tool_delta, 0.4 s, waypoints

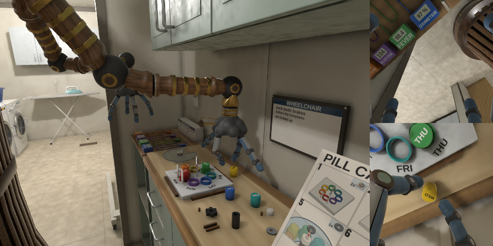R 160 369 823, -2 100 0, 80 1 60, 43, tips 0 -31 179, 146 0 158, 0 31 179, -146 0 157. L -293 256 1175, 0 100 0, 43 0 -90, 195, tips 0 110 179, 110 0 179, 0 -110 179, -110 0 179. Base. Camera 457, -1 25 97, 100 3 0

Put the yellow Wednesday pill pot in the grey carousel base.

R483512507498499495501t500500500i500500500m500500500r500500500 L500500500500500500500 B500500500
